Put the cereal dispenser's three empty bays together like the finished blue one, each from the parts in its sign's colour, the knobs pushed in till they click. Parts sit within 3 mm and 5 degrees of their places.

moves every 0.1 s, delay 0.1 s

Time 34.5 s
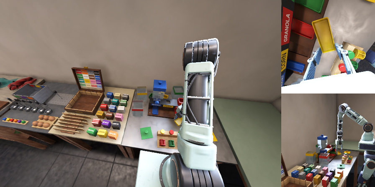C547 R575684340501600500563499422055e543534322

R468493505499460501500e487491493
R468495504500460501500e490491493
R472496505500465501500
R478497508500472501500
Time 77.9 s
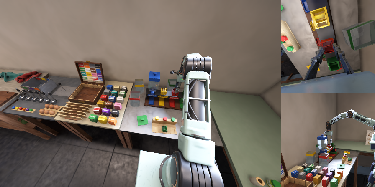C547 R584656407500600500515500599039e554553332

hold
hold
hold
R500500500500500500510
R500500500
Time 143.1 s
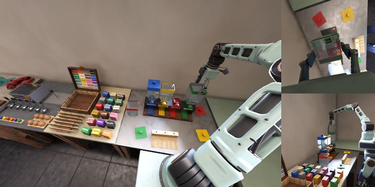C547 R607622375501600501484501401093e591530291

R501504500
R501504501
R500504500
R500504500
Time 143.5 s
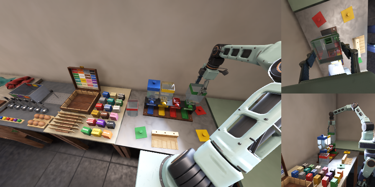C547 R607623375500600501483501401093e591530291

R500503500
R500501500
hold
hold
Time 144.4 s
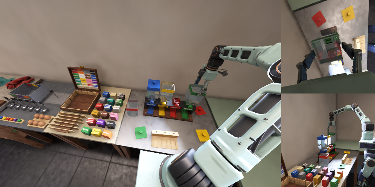C547 R607625375500600501483501401106e592531292

hold
R500487500
R499474500500499500506
R494473499500497500500
R487480497500495501500
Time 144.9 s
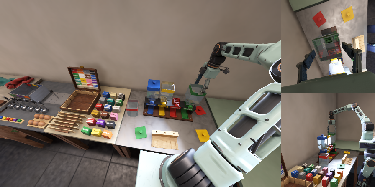C547 R607619375500600501484501401106e591530291

R471488495501487502500
R456494492501479503500
R445497489502475503500e497490486
R441497488502473504500e500492485
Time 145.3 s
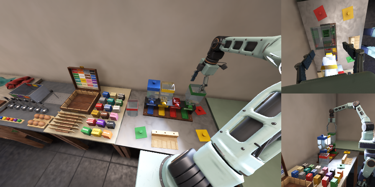C547 R595613373497600502503502400112e588525287

R440497487503472504500e499492487
R440497487503473504500
R439498487503473505500
R441501488503474505500e508507500
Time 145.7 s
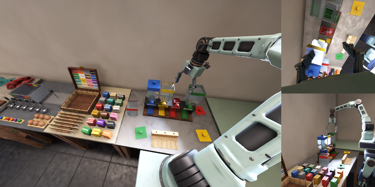C547 R565612367490599504548508413112e586520280

R441504490502475505500e510512508
R441507492502475504500
R440512494502476503500
R441517496502478502500
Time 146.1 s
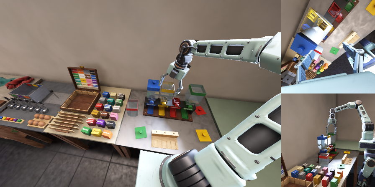C547 R538614363484599503577515438112e588524286

R444521500501481501500
R444525502501482500500
R446528505502483499500
R449531507502484497500e468514542
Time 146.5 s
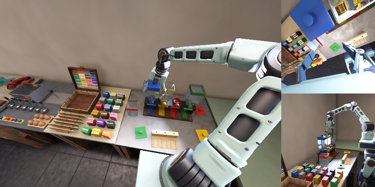C547 R513624363483599499592515464112e580531304

R450534509502485495500
R452535511502487494500
R457537511502488493500
R463538511503490493500
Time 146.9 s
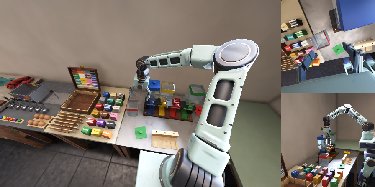C547 R492639367492600498599508486112e561540322

R473535509503493494500
R485528506502497497500
R496520503501499499500
R500514501501500500500
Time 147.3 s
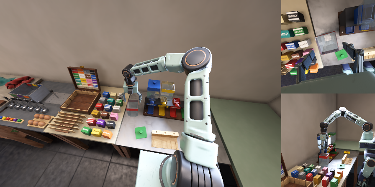C547 R481654370500600500600500496112e550548330

R501507501
R501502500
hold
hold
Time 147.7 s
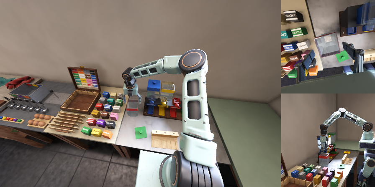C547 R481657370500600501600500496112e550548331

hold
R500511501
R500523502
R500526502
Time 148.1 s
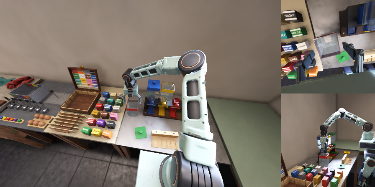C547 R481662371500600500600500495112e549551332

R500522501
R500513500
R500504500
hold
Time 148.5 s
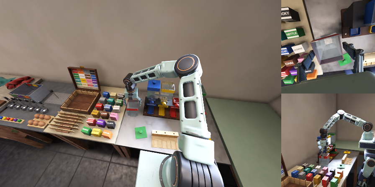C547 R481668371500600500600500496112e548554334

R500500499500500500477
hold
hold
hold
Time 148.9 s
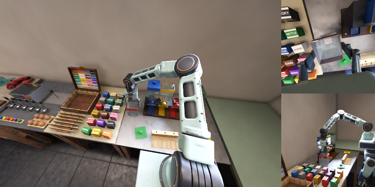C547 R481668371500600501600500496094e548554334

hold
hold
R500500500500500500494
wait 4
R501483500
R503465499500501500500
R508449496499504499500
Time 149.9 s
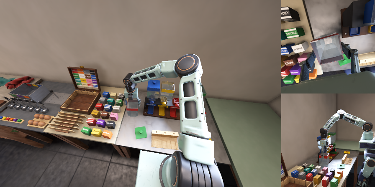C548 R482665370500600500600500496093e549553333

R513442492497507497500
R519440489496510495500
R524442488495512494500
R528443487495514494500
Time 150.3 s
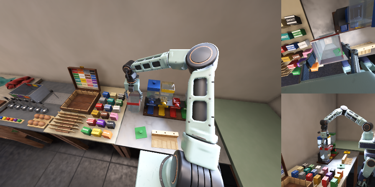C547 R487641368504600497599496486093e553540325

R531446486495515494500
R534447487496517494500
R537449488496518494500
R540451490497519494500
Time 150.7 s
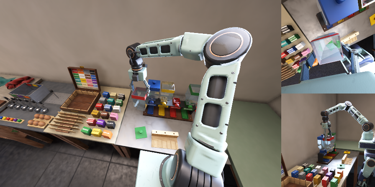C547 R500617362510599489592487464093e557527313

R542452493499519493500e503476469
R545454496501520493500
R548456499503521492500
R552461503506522491500
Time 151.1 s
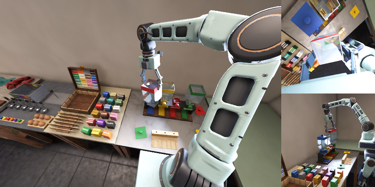C547 R522594358515598484573478436093e560515296

R553465506507523491500
R555469509509525491500
R556476512511526491500
R558486515512527492500
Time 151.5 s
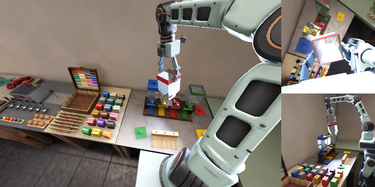C547 R542580361521597488547479414093e560510288

R558497518511527494500
R553516522510525500500
R544534525508522506500
R533546524507517511500
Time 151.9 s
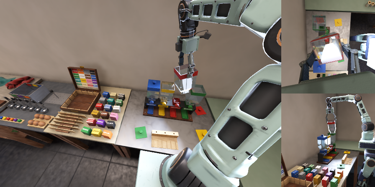C547 R567580368524597494507493401093e563511286

R524554522506512513500
R515558516504508512500
R509558513503505510500
R504549508502502506500
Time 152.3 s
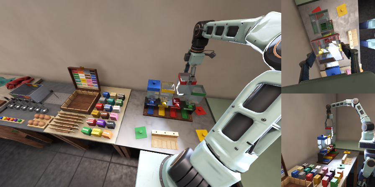C547 R579602377506600499486500401093e577520291

R501537503
R498525500501500500500
R498517500
R500508500
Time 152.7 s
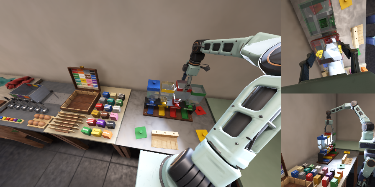C547 R580620379500600501484501401093e583526295

hold
hold
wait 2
R500501500
R500502499
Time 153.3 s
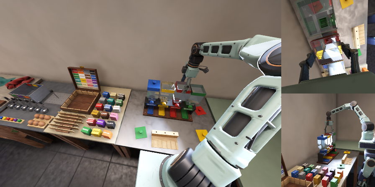C547 R580622380500600501484501401093e583526295

R499504499
R500504500
R500505500
R500505500
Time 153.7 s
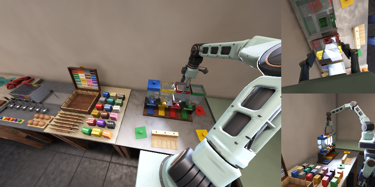C547 R580624379500600501484501401093e584527295

R500503500
hold
hold
R500500500500500500512
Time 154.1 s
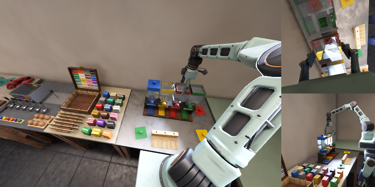C547 R580625379500600501484501401093e584528296

hold
hold
hold
hold
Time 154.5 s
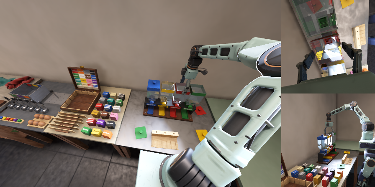C547 R580625380500600501484501401106e584528296

hold
R500487500
R500475499500500500460
R502473495501500500460
R506479489501500500460
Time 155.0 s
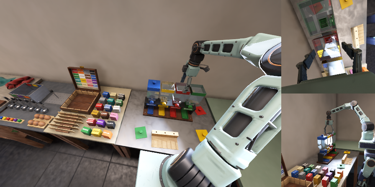C547 R581617379500600502484502401099e583524293

R514486474501499499460
R522491459502498499460
R525494451502499498472e499480451
R526498449502499498500e496482452
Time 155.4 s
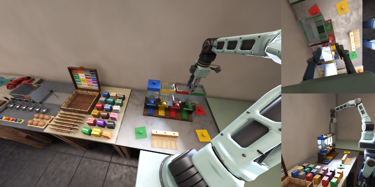C547 R589612363503600505486505401046e582516276

R527506450e498487457
R529515451499499499500e506496462
R530526459499498500500e514505473
R529536466498498501500e519511484
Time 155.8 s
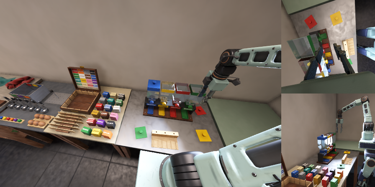C547 R600617344504600506488506401045e582512262

R528544472498498501500
R527548476498498501500
R526548479498498502500
R526549480498497501500
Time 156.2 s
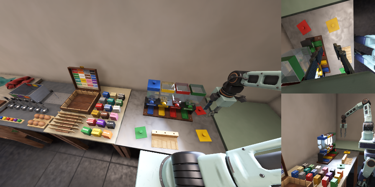C547 R613639330501600503491503400045e596522256

R526550481499497500500
R525550482499497500500
R524550483499497500500
R522552483499497500500
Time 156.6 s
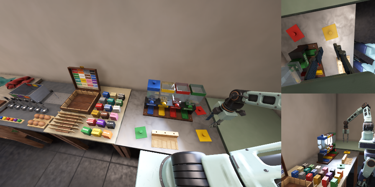C547 R623659323500600501496501400045e605531256

R518550487500498499500
R514549490500498499500
R509537495
R503525498
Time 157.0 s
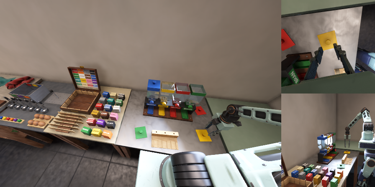C547 R630681317499600500500500400045e615546258

R501518499
R500514500
R500508500
hold
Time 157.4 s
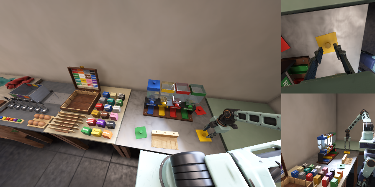C547 R630689317500600501499501400045e618552261

hold
hold
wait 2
R500509500
R501519501
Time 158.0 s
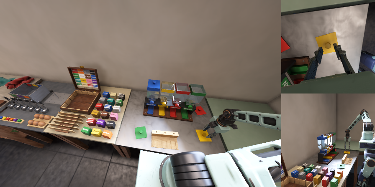C547 R631690317500600501500501400045e618553262

R501522501
R500519500
R500511500
hold
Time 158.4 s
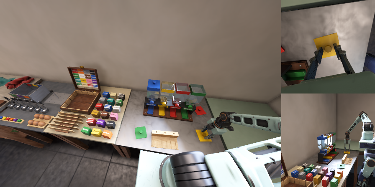C547 R631698317500600501499501400045e620559264

hold
R499500500500500500475
hold
hold
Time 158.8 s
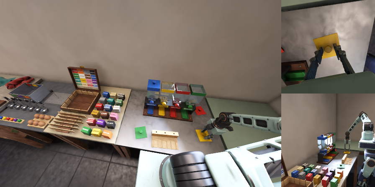C547 R631698317500600501499501400035e620559264

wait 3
R500500500500500500493
hold
hold
R500500500500500500504
hold
hold
R499483500
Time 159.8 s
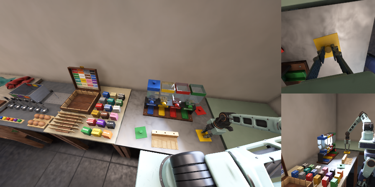C547 R631698317500600501499501400026e620559264

R497465502
R490450506498500500500
R482446511496501500500
R474444517495502499500
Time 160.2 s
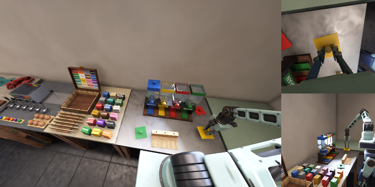C547 R626678320501600499499499400026e613545262

R469447519495502499500
R467447521496501500500
R466450521496501500500
R466451520496502499500
